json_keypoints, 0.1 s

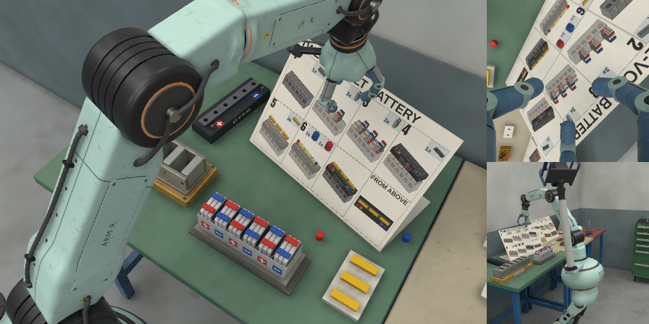R 573 -138 302, 22 -5 -97, 96 -17 23, 56, tips 0 -37 147, 31 18 146, -31 18 147. Base. Camera -59 -336 938, 49 34 -80, 57 -82 1
{"arm": {"points": [546.5, -132.2, 419.3, 536.9, -131.6, 293.7, 610.0, -144.2, 311.2], "thumb": [0.0, -36.5, 146.5], "index": [31.2, 18.1, 146.5], "middle": [-30.8, 18.0, 146.9]}, "base": [0.0, 0.0, 0.000]}

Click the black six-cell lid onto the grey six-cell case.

{"arm": {"points": [548.5, -121.3, 417.2, 534.4, -122.3, 290.8, 616.5, -131.1, 310.1], "thumb": [0.0, -42.5, 146.5], "index": [36.2, 21.1, 146.5], "middle": [-36.8, 21.0, 146.9]}, "base": [-0.2, 0.1, 0.000]}
